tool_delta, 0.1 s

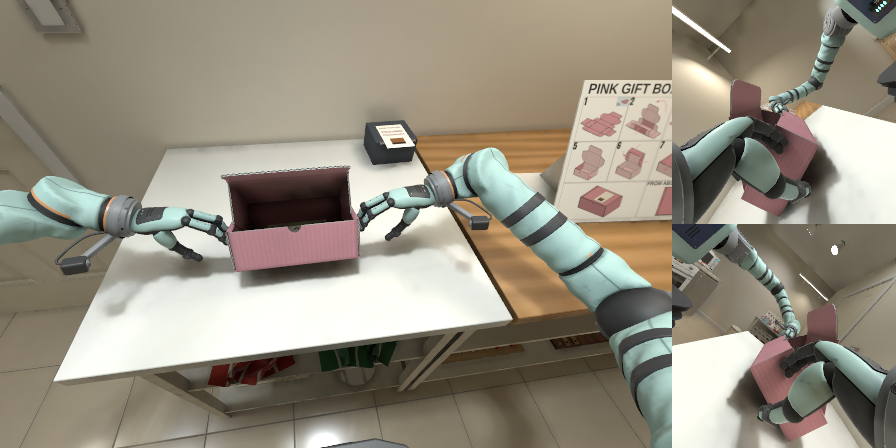R 84 377 328, -52 84 -18, -84 -54 -7, 52, tips 13 6 105, 18 72 105, 4 69 105. L -205 377 283, 55 84 -2, -82 53 -20, 52, tips 13 -6 105, 18 -72 106, 4 -69 105. Base. Head -8 38. Camera 1322, 2 74 67, 100 -2 0

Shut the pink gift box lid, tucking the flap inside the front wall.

R498506495501508505508t500500500i500500500m500516500 L498492495499508496509t500500500i500500500m500484499 B500500500
